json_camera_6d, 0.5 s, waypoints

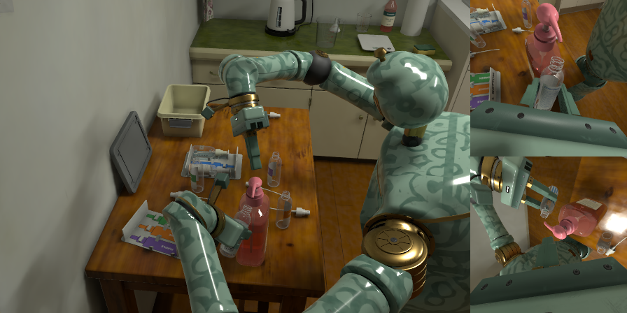R 46 17 929, 19 98 -4, -26 9 96, 0. L 6 160 920, 43 26 86, 76 41 -50, 37. Base. Camera 1618, 1 -80 -60
{"right": {"position": [0.046, 0.017, 0.929], "rotation": [-0.947, 0.168, -0.273, -0.261, 0.090, 0.961], "gripper": 0.000}, "left": {"position": [0.006, 0.160, 0.920], "rotation": [0.487, -0.873, 0.017, 0.760, 0.414, -0.502], "gripper": 0.037}, "base": [0.000, 0.000, 0.000]}

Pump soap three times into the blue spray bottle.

{"right": {"position": [0.046, 0.030, 0.933], "rotation": [-0.957, 0.167, -0.238, -0.223, 0.105, 0.969], "gripper": 0.000}, "left": {"position": [0.015, 0.151, 0.930], "rotation": [0.478, -0.878, 0.021, 0.760, 0.402, -0.511], "gripper": 0.033}, "base": [0.000, 0.000, 0.000]}
